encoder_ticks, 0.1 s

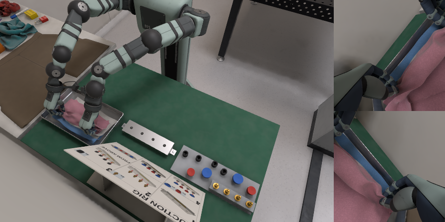R joints 109 6 44 48 40 -15 -34, 714 -140 36, -2 1 -100, 100 1 -2, 0, tips 13 30 105, 17 43 103, 4 42 101, -9 41 98. L joints 107 -11 36 37 41 -21 -21, 708 38 38, 0 0 -100, -100 -2 0, 0, tips 13 -32 105, 18 -43 103, 4 -41 102, -9 -40 98. Torso joints 618. Base. Camera 869 518 802, -45 -27 -85, -51 86 -1
3283,2120,2545,2589,2504,1873,1658,0,13,30,105,17,43,103,4,42,101,-9,41,98,3263,1922,2453,2473,2514,1804,1812,0,13,-32,105,18,-43,103,4,-41,102,-9,-40,98,618,0,0,2048

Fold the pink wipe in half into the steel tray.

3283,2120,2545,2589,2504,1873,1658,0,13,34,104,17,40,102,4,41,100,-9,41,98,3264,1924,2455,2477,2514,1807,1813,0,13,-36,104,17,-40,102,4,-40,101,-9,-40,98,618,0,0,2048
